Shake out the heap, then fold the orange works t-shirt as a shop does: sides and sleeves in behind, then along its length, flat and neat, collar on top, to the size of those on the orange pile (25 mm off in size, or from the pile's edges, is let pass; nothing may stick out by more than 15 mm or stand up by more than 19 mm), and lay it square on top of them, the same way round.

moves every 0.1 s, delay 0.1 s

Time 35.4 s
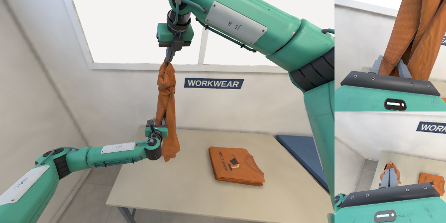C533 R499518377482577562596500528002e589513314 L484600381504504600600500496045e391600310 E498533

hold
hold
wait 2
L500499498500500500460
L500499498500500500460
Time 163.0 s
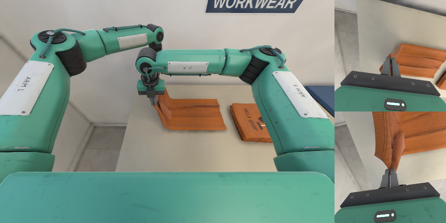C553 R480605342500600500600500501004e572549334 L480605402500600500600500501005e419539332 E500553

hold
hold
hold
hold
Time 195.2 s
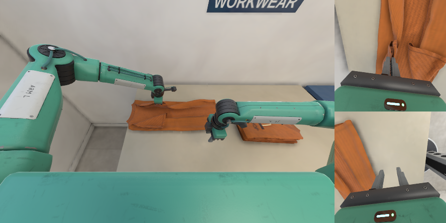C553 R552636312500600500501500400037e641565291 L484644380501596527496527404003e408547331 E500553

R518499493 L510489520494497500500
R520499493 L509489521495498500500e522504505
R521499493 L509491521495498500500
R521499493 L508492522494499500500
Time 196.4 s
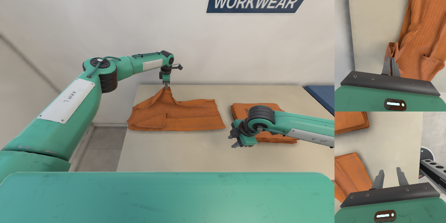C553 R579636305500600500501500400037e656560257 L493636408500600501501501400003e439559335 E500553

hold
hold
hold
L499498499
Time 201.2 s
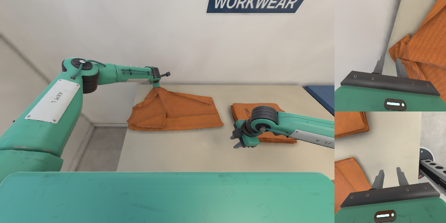C553 R581636304500600500501500400037e657559255 L473644430497579561513561422033e420559334 E500553

L488496490492487493500
L487495490492487493500
L486496490492488493500
L486496490492488493504
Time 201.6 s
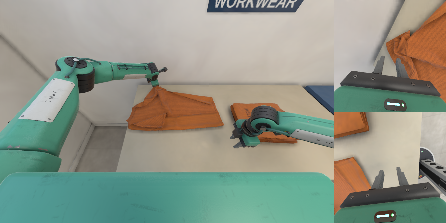C553 R581636304500600500501500400037e657559255 L469642427495586551533550420033e417558333 E500553

L485496489491488493500
L485496489492488493500
L485497489492487493500
L486498488492487493500
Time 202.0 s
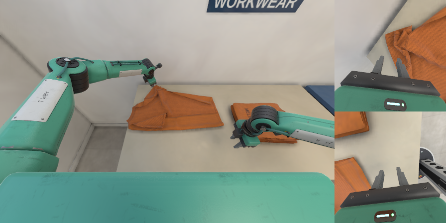C553 R581636304500600500501500400037e657559255 L463641423496592540552536423037e412558332 E500553

L486498489492488494500
L488498489492488494503e496500499
L489499490492487494500
L490500490493486495500
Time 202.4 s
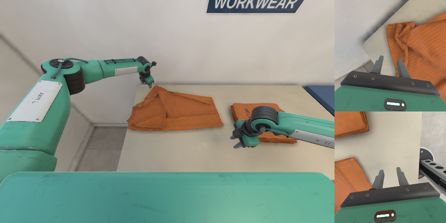C553 R581637304500600500501500400037e657560255 L458641418498596529568522430040e407559331 E500553

L489502490494485496500
L489500491495485497500
L489501490495485498500
L490501490495485498500
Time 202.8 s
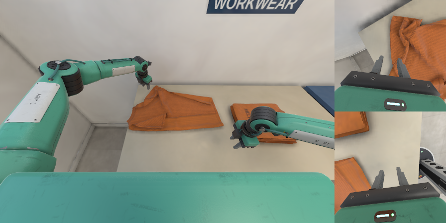C553 R581637304500600500501500400037e657559255 L454642415498598520582513445040e405559330 E500553

L491502490495485498500
L491502491496485498500
L492504490495484498500e501500500
L492504490495484498500e502500501
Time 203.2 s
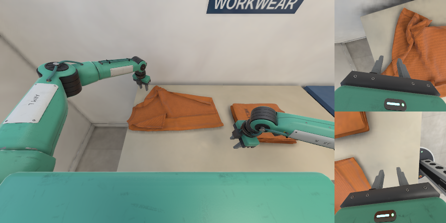C553 R581637304500600500501500400037e657559255 L451643411497599513593507464040e403560330 E500553

L492504491495485498500e500503499
L492504490495485498500
L493506490495485498500
L493506491495485498500
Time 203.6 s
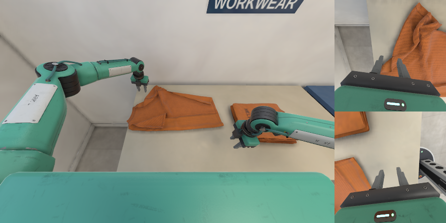C553 R581636304500600500501500400037e657559255 L448645408498600505599503485040e402560330 E500553

L494505492496488498500
L496503494498492499500
L498501496499496499500
hold
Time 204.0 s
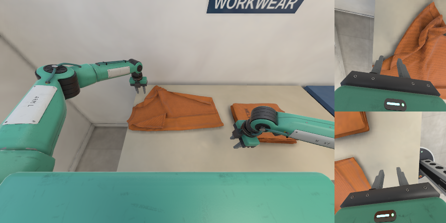C553 R581636304500600500501500400037e657559255 L446647405500600500600500500040e401562329 E500553

hold
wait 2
B500499500
B503491500
B508477501
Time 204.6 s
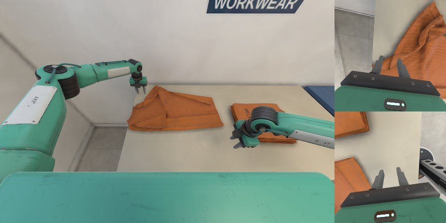C553 R581636304500600500501500400037e657559255 L446648405500600500600500501040e401562329 E500553

B513462501
B515453500
B515451500
B513457500
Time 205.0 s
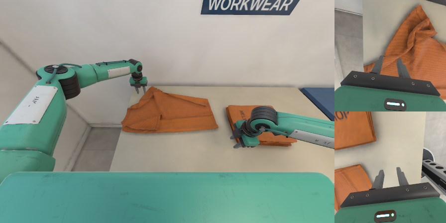C553 R582636304500600500501500400037e658559255 L447648405501600500600499501040e402562329 E500553

B510470501
B505487500
hold
hold
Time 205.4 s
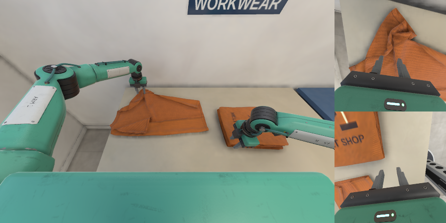C553 R580637304499600500501500400037e654559255 L445647405500600500600500501040e398562328 E500553

hold
hold
hold
hold
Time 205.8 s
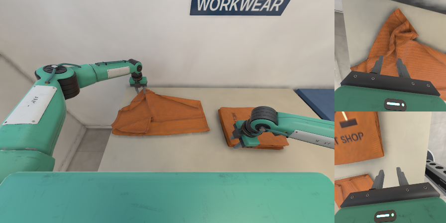C553 R581636304500600500501500400037e657559255 L446647405500600500600500501040e401562329 E500553

hold
hold
R495499507500501500500 L499499502502500500500
R492500516500502500500 L500498505503500500500
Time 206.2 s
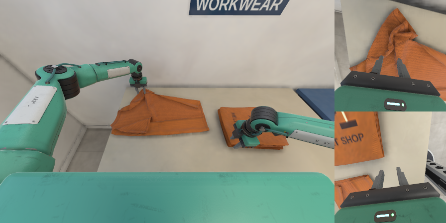C553 R581636304500600500501500400037e657559255 L446648405500600500600500501040e401562329 E500553

R488500525500503500500 L499499509504500500500
R485500531500504500497 L498499512506500500503
R482500534500504500500 L498498512507500500500
R482501533501504499500 L498497512507500500500
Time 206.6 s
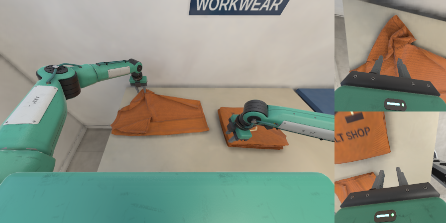C553 R577637314500600499496499400034e654561266 L446647409500600506600500501043e401562329 E500553

R483501533501504499500 L498498512507500500500
R484501533501505500500e483503534 L498499512507500500500
R484502533500505500500e483501533 L499499512507500500500
R484503534500505500500 L499498512507500500504
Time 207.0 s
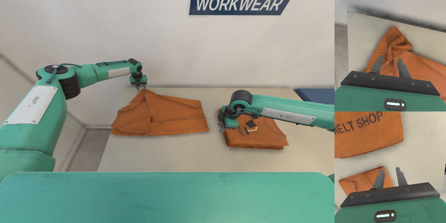C553 R570638328500600500490500400034e647563281 L446647414500599516600500501043e402562329 E500553

R484503535501505500500 L499498512508500500500
R485503534501505500500 L498498512509500500500
R485503533501506500500 L498498511509500500500
R486504534500506500500 L498498511509500500503
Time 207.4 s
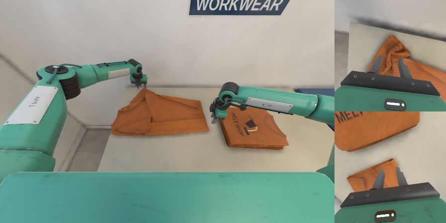C553 R564640342500600500483500401034e640565293 L445647420500597526600500501047e401563329 E500553

R487505535500506500500 L498498511509500500500e502500501
R488506535501506500500 L499499510508500500500e503501501
R488507534501507500500e477504524 L500500509507500500500e505504501
R489509534501507500500 L500503508506500500500e506505501
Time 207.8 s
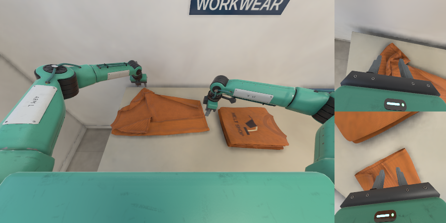C553 R558642357500600499474499403034e631567303 L445646425500593538600500501050e401562328 E500553

R490511534501506500500 L499505509506500499500
R490513533501507500500 L499507509506500500500
R491515532500507500500 L499510508506500500500
R492517529500507500500 L500511507507500500500
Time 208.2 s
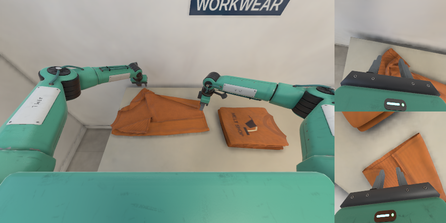C553 R554647372500600500465500406034e622570311 L445649429500589545600500501050e402564329 E500553

R494515523501506500500 L500511504506500500500
R496511515501505499500 L500508502504500500500
R499506506501503499500
R500501501
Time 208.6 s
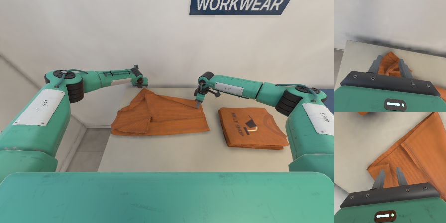C553 R552653382500600499456499410034e614574316 L445654431500585552600500500050e403567328 E500553

R500499499 L500499498501500500500
L500499498
hold
hold
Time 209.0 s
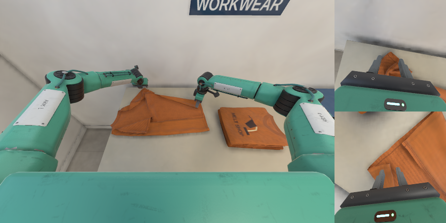C553 R552654382501600500456500410034e613574317 L445654431500585553600500501050e403567329 E500553

hold
R501499499
L501498499
R501498499
hold
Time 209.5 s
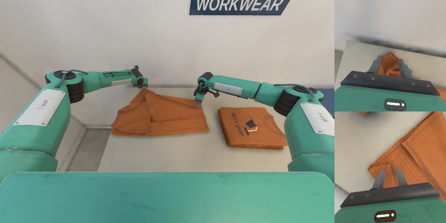C553 R552654382501600500456500410034e613574316 L445654432500585553600500501050e403567329 E500553

hold
hold
R500501499499500501500 L500501500
R500504500 L499504503500500500497
R500507502498499501500 L499506505
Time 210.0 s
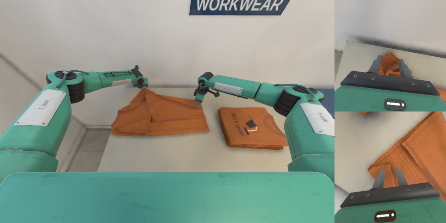C553 R552654382500600499456499410034e613574316 L445655432500585553600500501050e404568329 E500553

R500508503497498502500 L499508506
R500509502496498502500 L499509506
R500510501496498502500 L499509506500500500497
R499510500 L499510505
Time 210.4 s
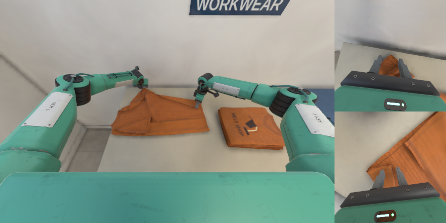C553 R552658384498600494458494410034e611577317 L445659435500585553600500501044e407572329 E500553

R500509500499499501500 L498510504
R500509499499500500500 L499511502
R500509499 L500510502
R500507499 L500508501
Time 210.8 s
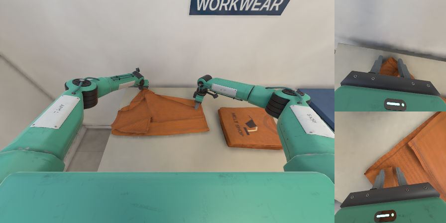C553 R552663384497600492459491409034e609579318 L444663437500585553600500501044e412577329 E500553

R500504499 L500506499
hold
hold
hold
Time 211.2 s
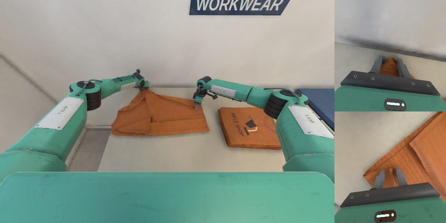C553 R552665384497600492459491409034e608580318 L444666438500585553600500500044e414579329 E500553

R499500499
L500499498
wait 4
L500501497
L500502497
L500502497
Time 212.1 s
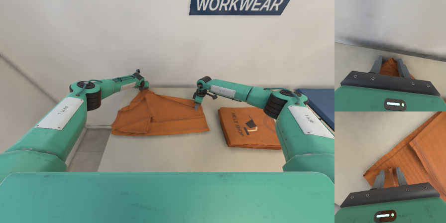C553 R552665384497600492459491409034e608580318 L444666438500585553600500501044e414579329 E500553

hold
hold
R500500500500500500493 L500502497500500500492
R500500501500500500488 L500502497500500500484
R500500501
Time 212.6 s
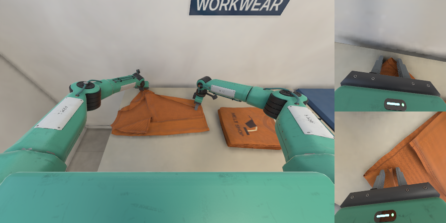C553 R552665384497600492459491409023e608580318 L445666438500585553600499501030e414580329 E500553

R500500501500500500493 L498502498500500501490
R501500501 L499502498500500501490
R501500501500500500495 L498502498499500501491
R501500502
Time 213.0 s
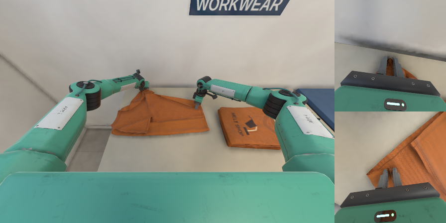C553 R553665385497600492459491409010e607581319 L445666438500584554600500500018e414580329 E500553

R500500502500500500495 L499503497500499500495
R501499502500500500495 L499503497500499500495
hold
hold
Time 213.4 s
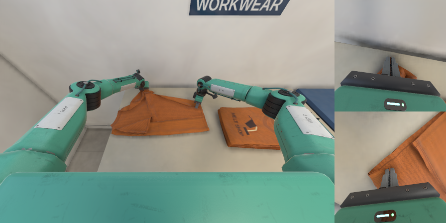C553 R553665386497600492459491409003e607581319 L445666438500584554600500501003e414580330 E500553

R500500500
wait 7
R500498501501499500500 L498498497
R501496503501498500500 L497493496500500500500e497494501
R503493504502496499500 L495486497501500500500e493488501
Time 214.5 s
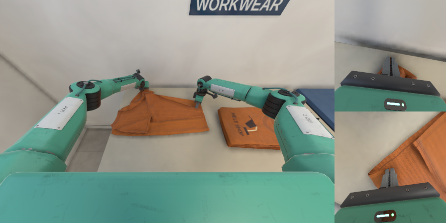C553 R553665386497600492459491409003e607581319 L445666438500585553600500501003e414579329 E500553

R504491505502495499500 L496479497
R505490505502495499500 L495477495501500500500
R504491506502496499500 L496477495502500500500
R504491506503495499500 L495478496
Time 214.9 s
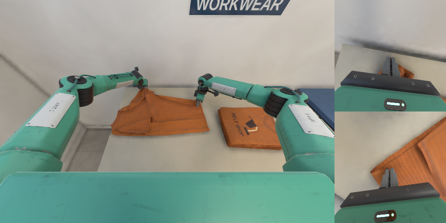C553 R555662389498600494465494407003e607579319 L443659436500584554600500501003e408573329 E500553

R504491506503495499500 L496478497501500500500
R504491506503495500500 L495478496501500500500
R504491506502496500500 L496479496502500500500
R503493505502496499500 L496483497
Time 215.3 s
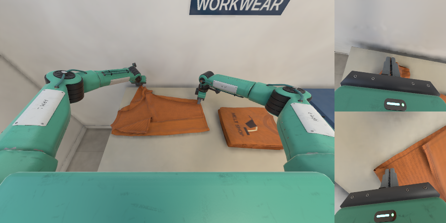C553 R557658392499600498471498404003e608577319 L441650436500583556600500501003e402567328 E500553

R502495503 L498488497
L499494498
hold
R500498499
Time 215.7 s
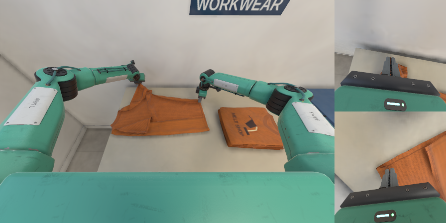C553 R558657393500600500475500403003e608576319 L440645435500582557600500501003e399564328 E500553

L500499498
hold
hold
hold
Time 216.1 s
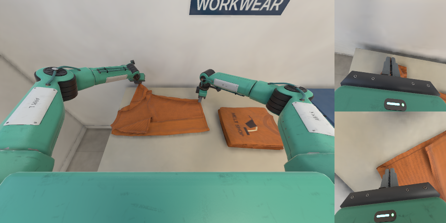C553 R558656393500600500475500403003e608576319 L440645435500582557600500501003e399564328 E500553

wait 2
R501498503502498500500 L498493499501500500500e502497501
R503497508504496500500 L496487498e499494501
R504496514506494499500 L494480498502500500500e495489499
R504495518507493499500 L494478498502500500500
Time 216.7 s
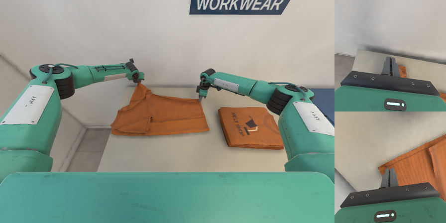C553 R559656396500600503478503403003e608575319 L439642435499582558600500501003e398561327 E500553

R504495520507493499500 L493475499503500500500
R505496520507493499500 L492476498
R505495519507493499500 L493474499503500500500
R506495519508493499500 L493475499503500500500
